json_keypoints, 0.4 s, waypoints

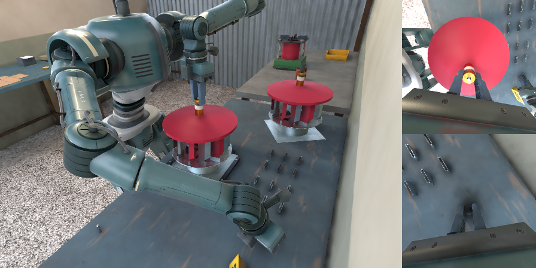R 586 -209 17, 15 40 -90, 94 -35 0, 16. L 283 1 258, 0 -1 -100, 91 -41 1, 26. Base. Camera 663 -596 561, -46 72 -52, 86 51 -6
{"right": {"points": [567.7, -256.6, 125.6, 569.0, -202.6, 17.0, 602.9, -215.2, 17.1]}, "left": {"points": [282.3, 2.1, 377.9, 303.7, -8.0, 258.0, 261.7, 10.7, 257.8]}, "base": [0.0, 0.0, 0.000]}

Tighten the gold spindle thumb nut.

{"right": {"points": [567.6, -256.6, 125.4, 576.7, -205.5, 16.8, 595.4, -212.6, 16.9]}, "left": {"points": [282.6, 2.2, 378.9, 297.1, -14.7, 259.0, 268.4, 17.3, 258.8]}, "base": [-0.2, 0.1, 0.000]}
